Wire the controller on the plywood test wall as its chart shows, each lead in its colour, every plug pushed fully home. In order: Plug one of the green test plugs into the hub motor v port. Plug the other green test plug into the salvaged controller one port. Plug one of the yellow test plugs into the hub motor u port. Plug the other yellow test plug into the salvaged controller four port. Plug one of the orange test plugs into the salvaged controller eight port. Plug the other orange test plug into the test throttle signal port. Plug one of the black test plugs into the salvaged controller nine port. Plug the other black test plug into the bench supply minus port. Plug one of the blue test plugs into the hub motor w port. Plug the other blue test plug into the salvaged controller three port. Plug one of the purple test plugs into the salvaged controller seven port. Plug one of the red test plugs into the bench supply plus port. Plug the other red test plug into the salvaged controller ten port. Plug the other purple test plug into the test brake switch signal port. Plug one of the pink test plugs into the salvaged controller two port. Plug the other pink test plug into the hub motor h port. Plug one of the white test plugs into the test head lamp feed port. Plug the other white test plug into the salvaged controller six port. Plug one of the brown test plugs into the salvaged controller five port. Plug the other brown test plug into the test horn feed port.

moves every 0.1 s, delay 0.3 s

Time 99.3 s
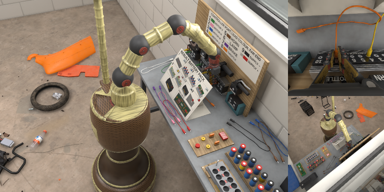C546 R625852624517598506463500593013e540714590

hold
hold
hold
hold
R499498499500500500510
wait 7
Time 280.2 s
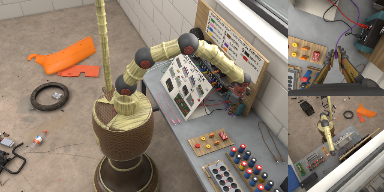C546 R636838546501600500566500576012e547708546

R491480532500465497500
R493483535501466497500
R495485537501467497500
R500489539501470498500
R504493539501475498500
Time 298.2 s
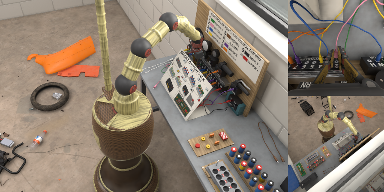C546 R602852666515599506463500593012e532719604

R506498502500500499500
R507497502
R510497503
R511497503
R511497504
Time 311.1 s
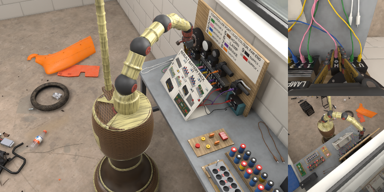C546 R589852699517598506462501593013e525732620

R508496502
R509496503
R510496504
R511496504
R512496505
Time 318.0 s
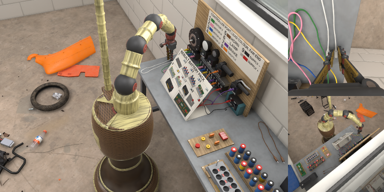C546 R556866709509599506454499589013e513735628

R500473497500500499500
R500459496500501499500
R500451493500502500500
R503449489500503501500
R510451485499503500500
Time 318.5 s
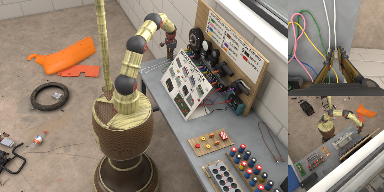C546 R556862708509599505454500589013e512732626

R517456479499503500500
R524462473499503500500
R530468470500503501500
R534474468499503501500
R535479468499503500500
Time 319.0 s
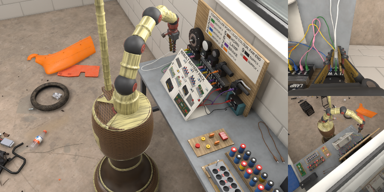C546 R560837702510599505458500591013e510717617

R535484468
R535486470500502499500
R535491471
R535495473
R534499477
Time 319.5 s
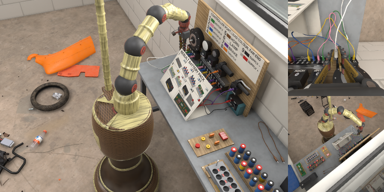C546 R577825686510599505462499592013e516710606

R532502483
R525504491
R516505498
R506502500
hold
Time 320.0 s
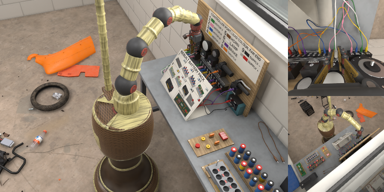C546 R595824674510599504463499593013e524710601

hold
R499498498
hold
R501499499
R504498500
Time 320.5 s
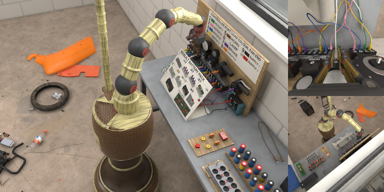C546 R599826673510599504463500593013e526712601

R506498500
R507499500
R506499501
R507497502
R507497502
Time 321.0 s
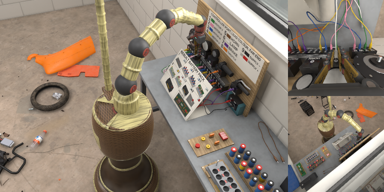C546 R601826674510599504463500593013e528714602

R509496502501500499500
R510496503
R511496503
R512495504
R510495503
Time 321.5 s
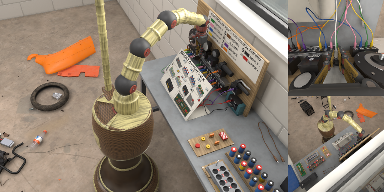C546 R604826675509600504463500593013e530716603

R508495502
R503496501
R499497499
hold
R499497498
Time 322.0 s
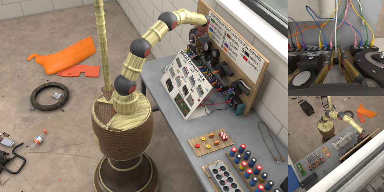C546 R606826675508600503463500593013e532718604

hold
hold
R500497498500500499510
hold
hold
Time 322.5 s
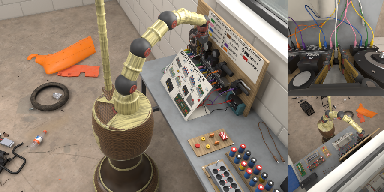C546 R606826675510599504463500593013e530716603

hold
hold
hold
hold
hold
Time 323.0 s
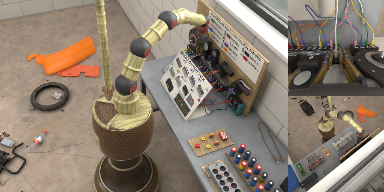C546 R606826675511599504463500593023e530716603

R498497499
R495493497
R490487495
R484478493501498500500
R477474496500496501500
R472483513500495501500
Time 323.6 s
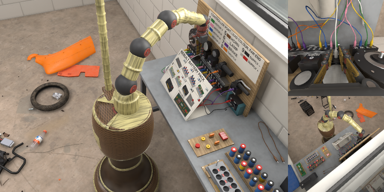C546 R605825675511599504463500593023e529715603

R469498532499494501507
R467510540499493501500
R465515537500493501500
R460519526500494501500
R457522517501495500500
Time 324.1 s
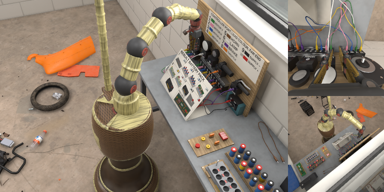C546 R591819682510599505456500590023e522710603

R456526511501495500500
R458529507501494501500
R460531504500494501500
R464527503500494501500
R473518502500494501500
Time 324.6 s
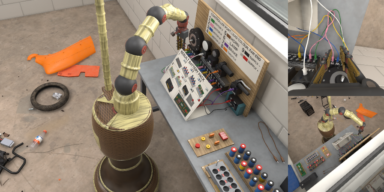C546 R568833695508600505445500584030e514714612

R484509500500494501500
R494503499
hold
hold
hold
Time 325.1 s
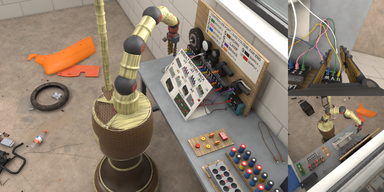C546 R557843697507600505437500578030e510716615

R496500495500496500485
R493503491500492501500
R489507484499485502500
R486510478498479502500
R483513474497475502500
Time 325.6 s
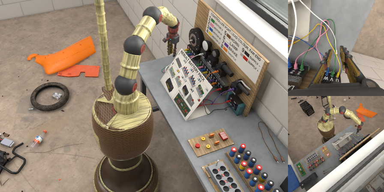C546 R555844695506600506433500574030e510716614

R482515474496475502500
R485517479497479502500
R489521484497485502500
R494520491498492501500
R497519495499496500500
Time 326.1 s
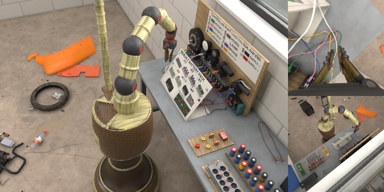C546 R548851685501600502411500545015e509714612

R499517497500499500500
R499515498
R500512499
R499510499501500500485
R500505499
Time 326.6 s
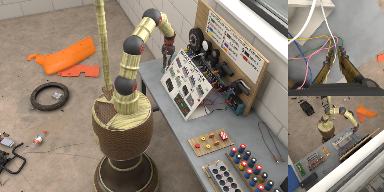C546 R546862682500600500406500535015e510719615

hold
hold
hold
hold
hold
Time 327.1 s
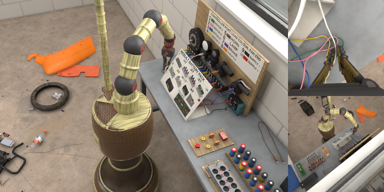C546 R546866682499600501406499535008e511722616

hold
hold
hold
hold
R495495499
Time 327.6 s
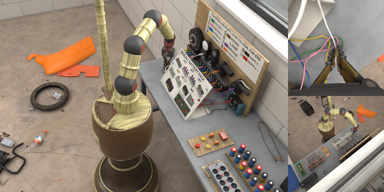C546 R546866682500600500406499535003e511722616

R489492499
R480491499500502499500
R472492499499504499500
R466496499499506500500
R464499500500507501500
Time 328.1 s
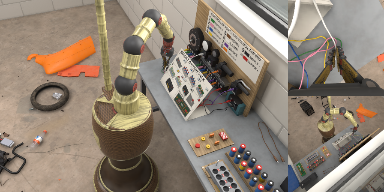C546 R542864682500600501407500536003e508720616

R467502499500506501500
R471503499500504500500
R478503499500503500500
R485503498
R492501498
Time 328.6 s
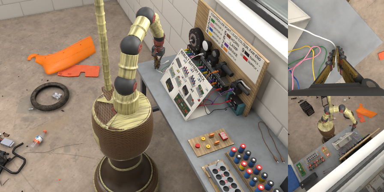C546 R526864682500600500410500544003e501718616

hold
R500498499
hold
hold
hold
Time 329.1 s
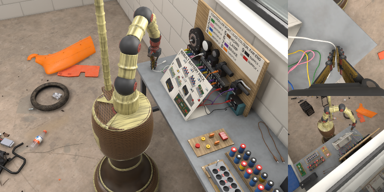C546 R521866682500600500411500546003e498718617

R499498499501500500517
hold
hold
hold
hold
hold
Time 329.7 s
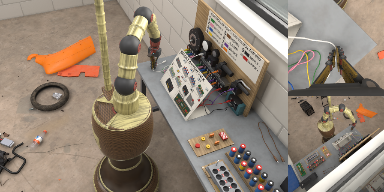C546 R521866683500600500411500546003e498718617

hold
hold
hold
hold
hold
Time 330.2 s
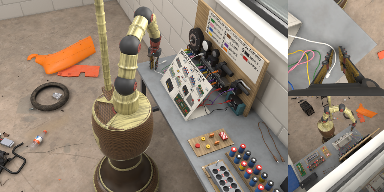C546 R521866683500600500411500546020e498718617

R500492499
R500483499
R500469499
R501459500500502500500
R509454508502507499500
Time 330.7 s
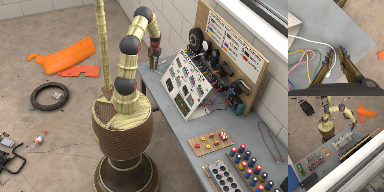C546 R521864683500600500411500546020e498717617

R518457516504514498520
R528469525504519496500
R535484531505521496500
R536501532505521495500
R533510528504519495500
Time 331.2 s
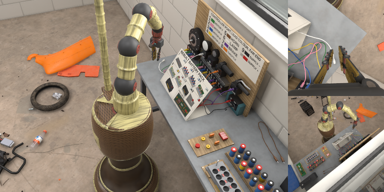C546 R526844687503600504419500558020e496708609

R522512519503514496500
R513508511503509497500
R505503504
R501500500501501498500
hold
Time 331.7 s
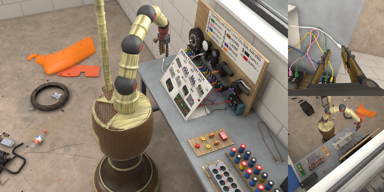C546 R542847701511599508441500581040e502715617

hold
R499498499
hold
R499498499500498500500
R499498500500494500500
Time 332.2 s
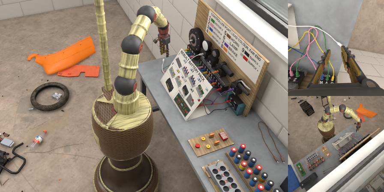C546 R543847702513599509443500582040e502716618

R499498501501487500500
R498498502501479501500
R497497502500473501500
R497497503500469500500
R497498504501468500500
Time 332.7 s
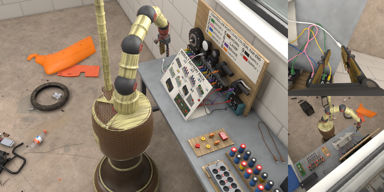C546 R543847703512599511432500574040e502716617

R498498503501470501500
R499498503500475501500
R498498502500483500500
R498498500500490500500
hold
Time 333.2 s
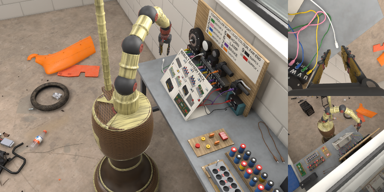C546 R542847705504599515404500528040e504716617

hold
hold
R499504498500500500484
R499511497
R499523496
R499531495501499499500
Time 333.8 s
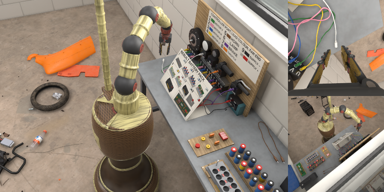C546 R542847706502599515401500516040e505717617

R499532495
R499526497
R499519497
R499513498
Re502513504
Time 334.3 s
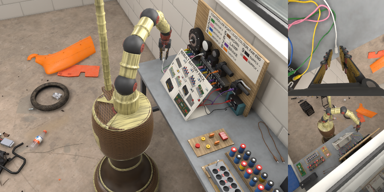C546 R541860704502599515401500515024e507723621

R500503499500500500482
hold
hold
hold
hold
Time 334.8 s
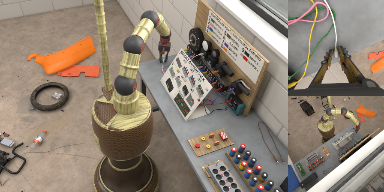C546 R541865704502599515401500515024e508727622

hold
hold
hold
hold
hold
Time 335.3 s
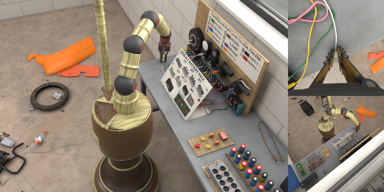C546 R541865704502599515401499515013e508727623

R500495498
R501486499
R505470503499504500500
R511456506498509500500
R519450501497515500500
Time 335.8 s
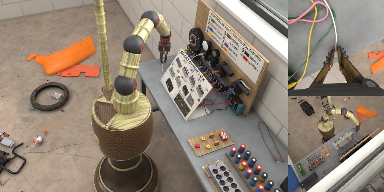C546 R541865704502599515401500515013e508727622

R525450492498519501500
R529452484499522501500
R530454479499522500500
R533458477499524500500
R536463476499525500500
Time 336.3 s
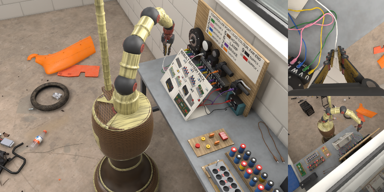C546 R550843704504599512407500537013e508715615

R540469474499526500500
R542473471499526500500
R542478467499524500500
R540482463499520500500
R535487457499515500500
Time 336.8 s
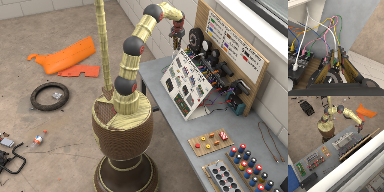C546 R567826693508599509429499571013e512708607

R531491454499511500500
R528494451499508500500
R526497449499505500500
R526501449500503499500
R526505451500503499500
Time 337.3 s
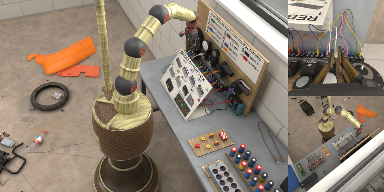C546 R587818672509599505456499590013e518704597

R527512455
R528519461499502500500
R527529468
R525535476
R517539484
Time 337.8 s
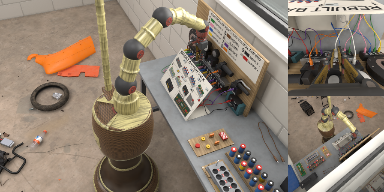C546 R601820647510599505462499593013e523701586

R510539492500500498500
R504536497501500496500
R501532499502500496500
R500525500502500496500
R500518500502499496500
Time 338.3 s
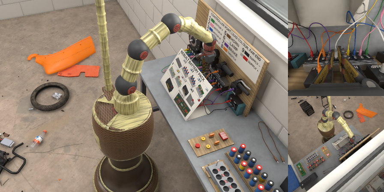C546 R612839636509599504464500593013e534710586

R500509500
hold
hold
hold
R504498501
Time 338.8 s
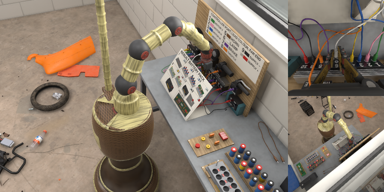C546 R613852636516599506463500593013e536715587

R508499503
R509499504
R507499502500501499500
R507497502
R507497502
R508497503
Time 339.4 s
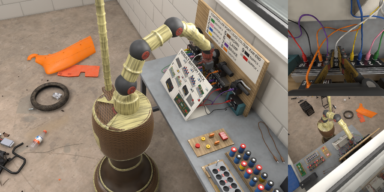C546 R616852637515599506463500593013e538717588

R510496504
R511496504
R513496505
hold
R508496503
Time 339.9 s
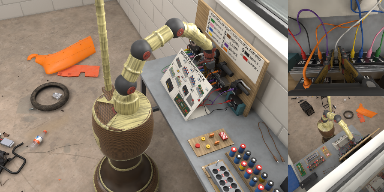C546 R618852638515599505464501593013e540719589

R504497501
R500498500
R499498499
hold
hold
